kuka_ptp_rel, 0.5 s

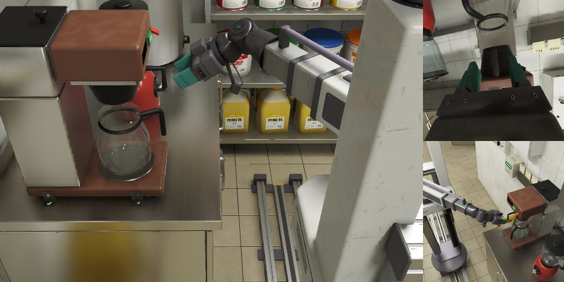R joints -33 63 70 52 -62 110, 502 441 338, 1 84 -55, -100 2 0, 55. Torso joints 869. Camera -486 386 930, 77 -1 -63, -2 -100 0

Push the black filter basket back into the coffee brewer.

PTP_REL {A1 5.16, A2 -12.8, A3 -12.8, A4 1.57, A5 -4.44, A6 -3.77}
GRIP(94.0)
